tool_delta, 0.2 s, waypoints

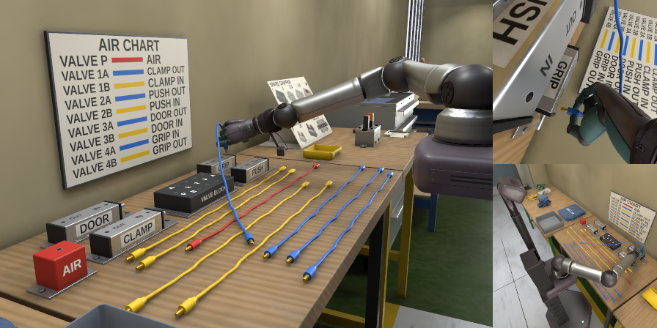R -80 282 1422, -55 42 72, -79 0 -61, 3, tips 17 33 107, 19 56 110, 7 45 62, -10 43 56, -22 42 50. Base. Camera 366, 0 24 97, 100 2 0

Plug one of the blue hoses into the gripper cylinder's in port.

R506503502500504500497t500507496i501488493m500500500r500500500l500500500 B500500500
